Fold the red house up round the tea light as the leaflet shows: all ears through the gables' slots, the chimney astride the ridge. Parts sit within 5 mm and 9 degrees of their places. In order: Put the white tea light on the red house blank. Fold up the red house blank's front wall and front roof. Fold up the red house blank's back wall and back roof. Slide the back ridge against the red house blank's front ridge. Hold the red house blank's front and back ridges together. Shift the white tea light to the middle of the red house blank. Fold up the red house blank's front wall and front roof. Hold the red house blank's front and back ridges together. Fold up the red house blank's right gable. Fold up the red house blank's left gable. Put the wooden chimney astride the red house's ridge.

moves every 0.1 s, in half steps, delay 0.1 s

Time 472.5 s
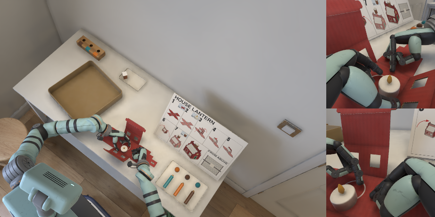C564 R480884370438567541556500583000t518535568i516532601m505536563e515859262 L467881373529572436409500459033t513492605i513429605m505463562e361866384

Ri498505501 L502506494
Ri497506502
Ri497507502
Ri497508502
Ri497509503 Lt500498500i500503500
Ri496509503 Lt500496500i500505500
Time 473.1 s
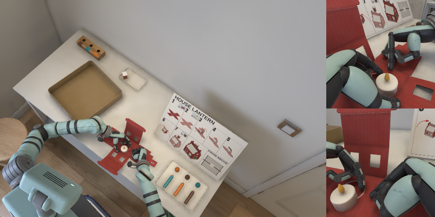C564 R480884370438567541556500583000t518535568i516533602m505536563e515859261 L467882372528572436409500459033t513492605i513429605m505463562e362867384

Ri496510503
Ri496511503 Lt499496500i500505500
Ri496512503 Lt499496500i500505500
Ri495512504 Lt499496500i500505500
Ri495513504 Lt499496500i500505500
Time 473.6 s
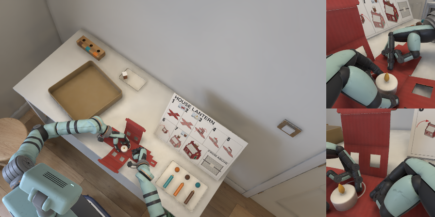C564 R480884370438567541556500583000t518535568i516533602m505536563e515859261 L467882372529572436409500459025t513487605i513437605m505463562e362867384

Ri495514504 Lt500495500i500505500
Ri494516504 Lt500495500i500505500
Ri494517504 L500498500t500498499i500503499
Ri494518504 Lt500493498i501508498m500500498
Lt500488497i501513496m500500497
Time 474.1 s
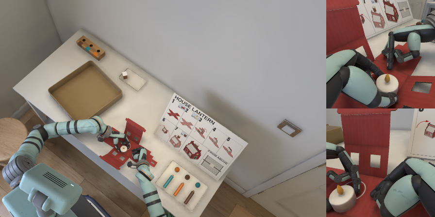C564 R480884370438567541556500583000t518536568i515535603m505536563e515859261 L467882372529572436409500459020t513484605i513440605m505463562e362867384

Ri493518504 Lt501486498i502513497
Ri493518504 Lt501486498i502513497m500500497
Ri493519504
Ri492521504 Lm500500497
Ri492522504 Lt501487497
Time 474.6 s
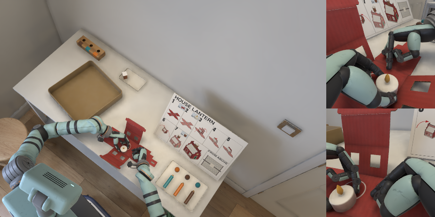C564 R480884370438567541556500583000t518537568i515536603m505536563e515859261 L467882372529572436409500459019t513483605i514441605m505463558e362867384

Ri492522504
Ri492522504 L503496503m500500498
Ri492522503 L506492508
Ri492521502 L508492515
Ri493521502 L510496520m500500498
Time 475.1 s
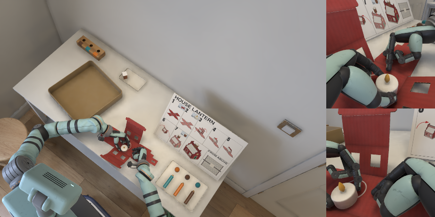C564 R480883370438566542556500583000t518537568i514541605m505536563e515859261 L468881373529572436409500459018t513483604i514441605m505463555e362866384

Ri493519502 L513498519
L510498514
Ri493518502 L504498508
Ri493518502 L501498503
Ri493517502
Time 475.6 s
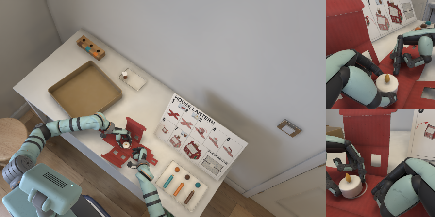C564 R480883370438566542556500583000t518537568i514542605m505536563e515859261 L470881377529572436409500459018t513483604i514441605m505463553e365865385

hold
Ri494517502
Le495474520
Ri494516502 L502498501e491444539
Le492432544
Le495432539
Ri494516502 Le501432534
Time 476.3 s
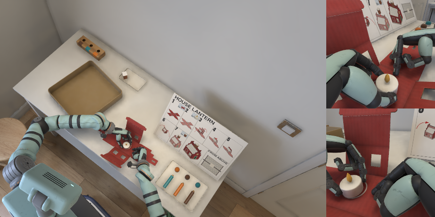C564 R480883370438566542556500583000t518537568i514541605m505536563e515859261 L471881377529572436409500459018t513483604i514441605m505463553e363855392

Le505434529
hold
Ri494515502
hold
L500498500
hold
Lt502487497m500499499
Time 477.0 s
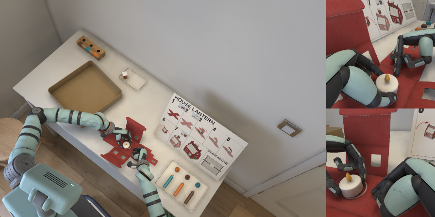C564 R480883370438566542556500583000t518537568i514541605m505536563e515859261 L470881377529572436409500459018t513483604i514441605m505463553e363843397

L503500505
Ri495514502 L503502510
L504506508
L501506503
L500502500
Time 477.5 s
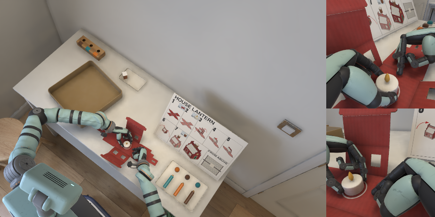C564 R480883370438567542556500583000t518537568i514541605m505536563e515859261 L471882378529571436409500459019t514483604i514441605m505462552e364844397

L500500500
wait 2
Ri495514502 Lt501492499i501509498
Lt500498500i500502500
Lt500501500i500499500
Lt500501500i500498500
Ri495513502 Lt500502500i500498500
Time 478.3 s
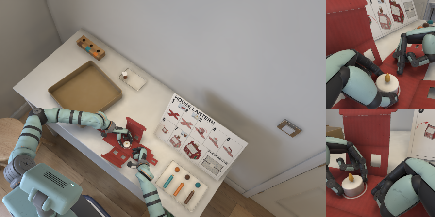C564 R480883370438567542556500583000t518537568i514541605m505536563e515859261 L471882378529572436409500459022t514485605i513439605m505462552e364844397

Lt500502500i500498500
Lt500506500i500493500m500501502
Lt499505500m500500505
Lm500500506
Li499498500m500500505
Lm500500504
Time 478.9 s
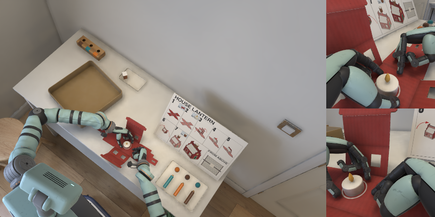C564 R480883370438567542556500583000t518537568i514541605m505536563e515859261 L471882379529572436409500459031t513490605i513432605m505462558e364844397

Lm500501504
L500496500
L500492500
L497484501
L496472501501498503500
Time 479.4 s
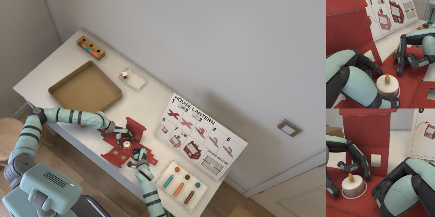C564 R480883370438567542556500583000t518537568i514541605m505536563e515859261 L471881379529572436409500459031t513491605i513431605m505463562e364844397

Ri495513502 L494460500505494504500
L489448496511488506500
L484438492516482510500
L482432490521478513500
L484432486523476514500
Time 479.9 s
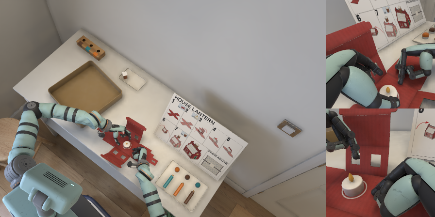C564 R480883371438567542556500583000t518537568i514540605m505536563e515859261 L467868378531579447414499449031t513491605i512431605m505463562e361833400

L486440480523474514500
L488448473525474515500
L493456466525474515500
Ri496512502 L494462462523474514500
L494464460525472515500
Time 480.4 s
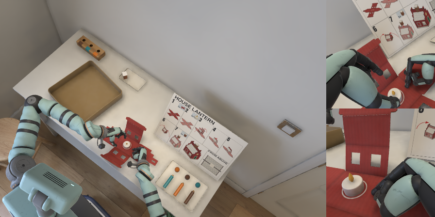C564 R480883370438567542556500583000t518537568i514540605m505536563e515859262 L464854372530592475429504430031t513491605i512431605m505463562e367819402

L496464461524474517500
L496466463522476516500
L495470465521478513500
L496478473515484511500
L497486484510490508500
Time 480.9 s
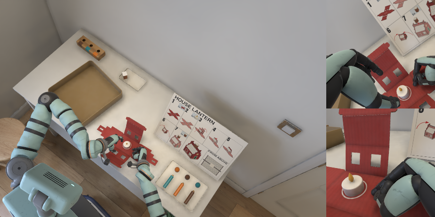C564 R480883371438566542556500583000t518537568i514540605m505536563e515859262 L462845364522598501446513417031t513491605i512431605m505463562e387803399

L498492493505494504500
Ri496513503
L500500500499500502500
hold
Ri496512502 Li500499500
Lt500503501i501495501m500500506
